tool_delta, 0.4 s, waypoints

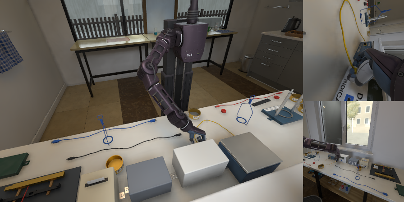R 217 583 419, 16 80 -57, 96 -1 27, 2, tips 16 28 90, 16 50 91, 6 37 57, -8 34 50, -18 34 46. Base. Camera 616, -2 58 81, 100 4 0

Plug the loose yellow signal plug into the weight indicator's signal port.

R495502469505509510514t498492501i499508501m500500504r500499504l500500502 B499500500
